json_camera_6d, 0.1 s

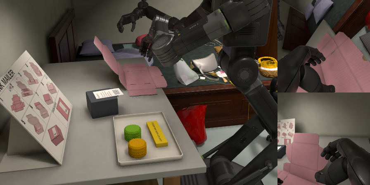R -67 -372 1631, 3 89 -46, -97 -8 -22, 42, tips 15 19 124, 21 75 125, 4 76 125, -13 76 121, -28 78 109. L 51 -191 1490, -25 90 35, 15 39 -91, 67, tips 15 -6 125, 21 -88 126, 4 -88 125, -12 -89 122, -27 -90 109. Base. Camera 1333, -3 -92 -40
{"right": {"position": [-0.067, -0.372, 1.631], "rotation": [0.229, -0.455, -0.860, -0.973, -0.083, -0.215], "gripper": 0.042, "thumb": [0.015, 0.019, 0.124], "index": [0.021, 0.075, 0.125], "middle": [0.004, 0.076, 0.125], "ring": [-0.013, 0.076, 0.121], "little": [-0.028, 0.078, 0.109]}, "left": {"position": [0.051, -0.191, 1.490], "rotation": [0.957, 0.177, 0.231, 0.146, 0.392, -0.908], "gripper": 0.067, "thumb": [0.015, -0.006, 0.125], "index": [0.021, -0.088, 0.126], "middle": [0.004, -0.088, 0.125], "ring": [-0.012, -0.089, 0.122], "little": [-0.027, -0.090, 0.109]}, "base": [0.000, 0.000, 0.000]}

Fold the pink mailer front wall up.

{"right": {"position": [-0.042, -0.356, 1.640], "rotation": [0.260, -0.317, -0.912, -0.961, 0.013, -0.278], "gripper": 0.042, "thumb": [0.015, 0.018, 0.124], "index": [0.021, 0.075, 0.125], "middle": [0.004, 0.076, 0.125], "ring": [-0.013, 0.075, 0.121], "little": [-0.028, 0.078, 0.109]}, "left": {"position": [0.026, -0.151, 1.487], "rotation": [0.980, 0.077, 0.182, 0.138, 0.393, -0.909], "gripper": 0.067, "thumb": [0.015, -0.006, 0.124], "index": [0.021, -0.088, 0.126], "middle": [0.004, -0.088, 0.126], "ring": [-0.012, -0.089, 0.122], "little": [-0.027, -0.090, 0.109]}, "base": [0.000, 0.000, 0.000]}
